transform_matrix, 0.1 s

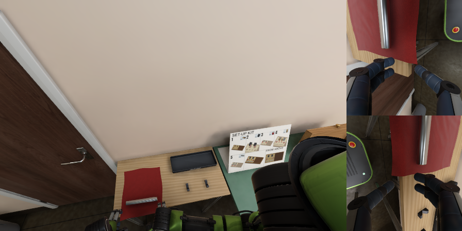R 238 -3 899, 54 -2 -84, 84 -4 54, 37, tips 0 -28 145, 12 27 147, -12 27 147. L 273 232 899, 52 -13 -84, -82 20 -54, 38, tips 0 29 146, 12 -27 147, -12 -27 147. Base. Camera 106 -22 1828, 63 -19 -75, -29 -96 0
right matrix: 0.043 0.840 0.542 0.238 0.999 -0.037 -0.022 -0.003 0.002 0.542 -0.840 0.899; gripper: 0.037; thumb: 0.000 -0.028 0.145; index: 0.012 0.027 0.147; middle: -0.012 0.027 0.147
left matrix: -0.242 -0.817 0.523 0.273 -0.970 0.204 -0.130 0.232 -0.001 -0.539 -0.842 0.899; gripper: 0.038; thumb: 0.000 0.029 0.146; index: 0.012 -0.027 0.147; middle: -0.012 -0.027 0.147
base: 0.000 0.000 0.000

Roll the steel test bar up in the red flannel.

right matrix: 0.043 0.780 0.625 0.234 0.999 -0.033 -0.028 0.011 -0.002 0.625 -0.780 0.879; index: 0.012 0.026 0.147
left matrix: -0.242 -0.752 0.612 0.269 -0.970 0.188 -0.154 0.223 0.001 -0.631 -0.775 0.877; thumb: 0.000 0.028 0.146
